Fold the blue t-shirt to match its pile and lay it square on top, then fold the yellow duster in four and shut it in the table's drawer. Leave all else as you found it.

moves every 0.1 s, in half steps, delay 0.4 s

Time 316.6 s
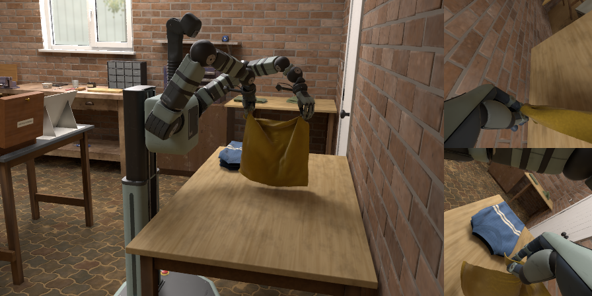C515 R531582687500600500526500596000t512535603i514543604m506537553r492536547e484514607 L590582676500600500455500589000t512461604i519455606m504462603r489462602e527537742

hold
L497498495
hold
hold
hold
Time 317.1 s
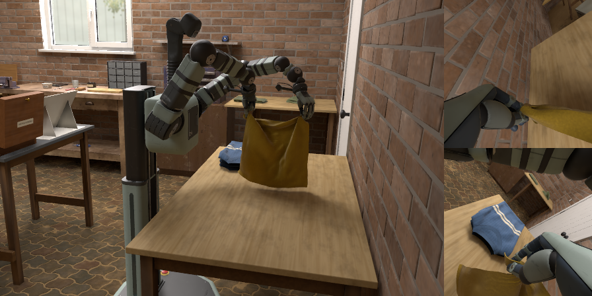C515 R531582687500600500527500596000t512535603i514543604m506537553r492536547e484514607 L590582675500600500455500589000t512461604i519455606m504462603r489462602e527537741

hold
hold
hold
hold
hold
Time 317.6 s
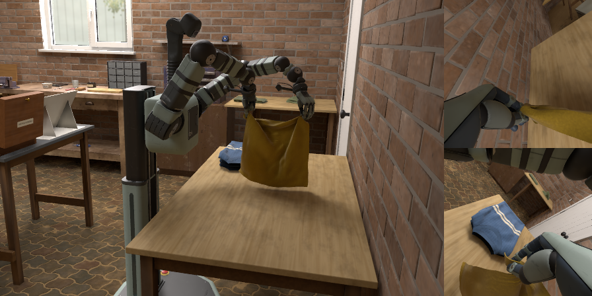C515 R531582687500600500526500596000t512535603i514543604m506537553r492536547e484514607 L590582675500600500455500589000t512461604i519455606m504462603r489462602e528537741

hold
hold
hold
hold
hold
hold
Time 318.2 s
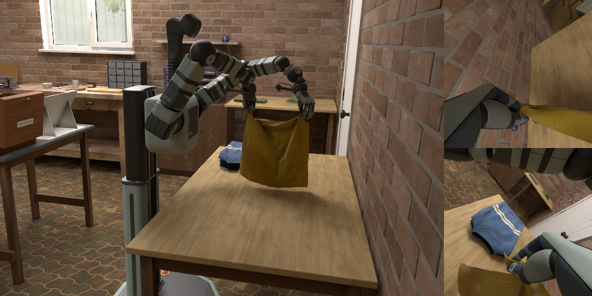C515 R531582687500600500526500596000t512535603i514543604m506537553r492536547e484514607 L590582675500600500455500589000t512461604i519455606m504462603r489462602e528537741

hold
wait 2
R495504493500498500500 L495504493500502500500
R492508486 L494508487
R491512484500498500500 L495512483500502500500
R489514482500498500500 L495514483500502500500
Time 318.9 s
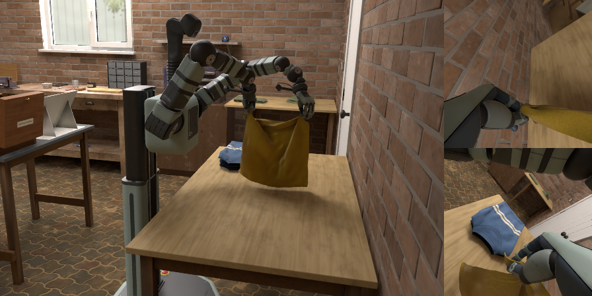C515 R531582687500600500526500596000t512535603i514543604m506537553r492536547e484514607 L590582675500600500455500589000t512461604i519455606m504462603r489462602e528537741

R489516482500496500500 L494516480500504500500
R489516482500496500500 L494516480e514516489
R488518479500496500500 L494518478500504500500
R488520477500496500500 L494520478500504500500
R488520475500496500500 L493520474500504500500
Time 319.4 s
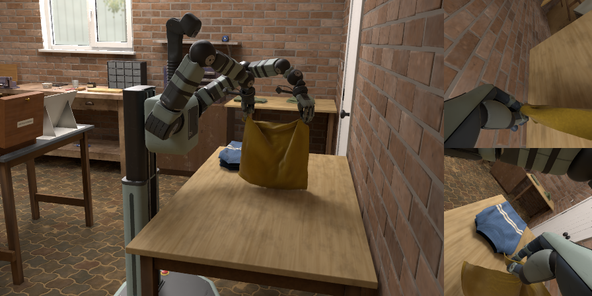C515 R529585683500600500525500597000t512535603i514543604m506537553r492536547e484514605 L589585672500600500456500590000t512461604i519455606m504462603r489462602e529538740

R488520475500496500500 L491522474500504500500
R489522473500496500500 L491522472500504500500
R489524471500496500500 L491522472500504500500
R490524469500494500500 L492524470500506500500
R490524469500494500500 L492526470500506500500
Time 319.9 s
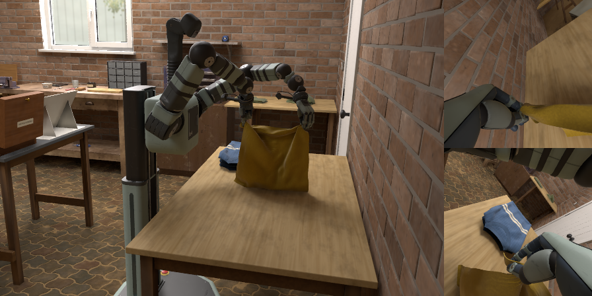C515 R527591678500600500521500598000t512535603i514543604m506537553r492536547e484515600 L588591666500600500460500592000t512461604i519455606m504462603r489462602e531541738

R490526469500494500500 L492526470500506500500
R490528468500494500500 L490526469500506500500
R490528468500494500500 L490528468500506498500
R490528466500494500500 L490528466500506498500
R490528466500494500500 L490528466500506500500
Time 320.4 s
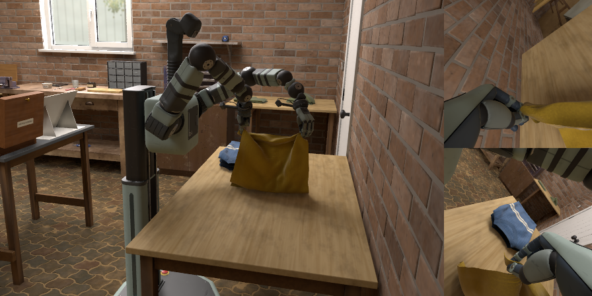C515 R525598670500600500516500599000t512535603i514543604m506537553r492536547e484517595 L587598658499600500464500593000t512461604i519455606m504462603r489462602e534544734

R490528466500494500500 L490528466498506500500
R490528466498494500500 L490528466498506500500
R488530465498494500500 L490530466500506500500
R488530465500494500500 L488530465500506500500
R490532466500494500500 L488532465500506500500
